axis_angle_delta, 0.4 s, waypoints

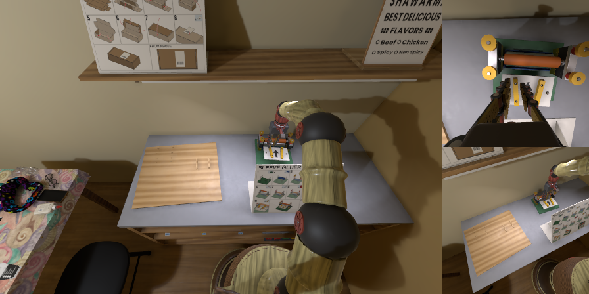R 761 39 124, 1 0 -100, 25 -97 0, 23. Base. Camera 56 209 932, 60 14 -79, 22 -98 0

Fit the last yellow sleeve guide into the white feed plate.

position: -2.0 -0.3 7.9; rotation: -0.12 0.17 -0.98 0.2; gripper: 6.2
base: 0.0 0.0 0.0
